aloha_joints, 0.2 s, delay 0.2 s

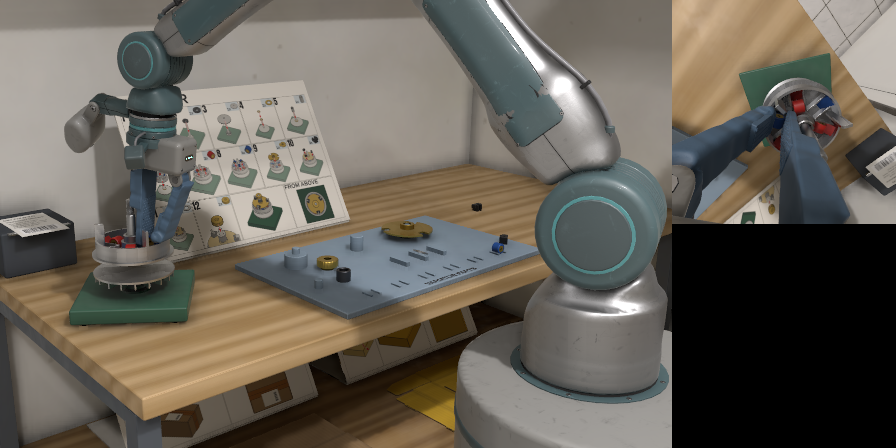R joints -22 32 91 1 50 87, 601 231 112, 10 5 -99, 90 41 11, 12. Torso joints 107. Base. Camera -404 795 460, 71 -65 -28, -68 -74 1
[-0.380, 0.567, 1.587, 0.013, 0.874, 1.515, 0.14, 0.107, 0.000, 0.000, 0.000]

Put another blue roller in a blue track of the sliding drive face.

[-0.380, 0.562, 1.582, 0.013, 0.884, 1.516, 0.30, 0.107, 0.000, 0.000, 0.000]
